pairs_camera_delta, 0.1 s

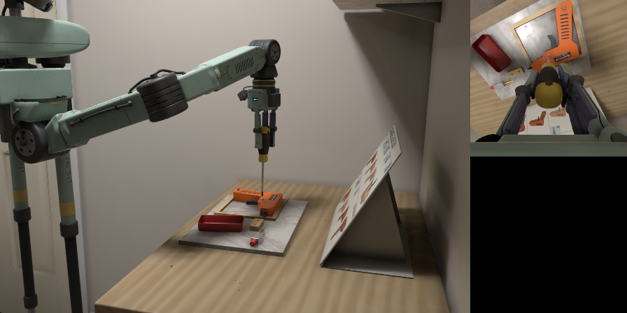R 79 -44 1328, 0 98 20, 63 -16 76, 31. Camera 449, 0 -98 -21

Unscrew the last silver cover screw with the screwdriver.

position x=+0 y=+0 z=-1 rotation rx=+0.3 ry=+30.1 rz=+6.3 grip=-30
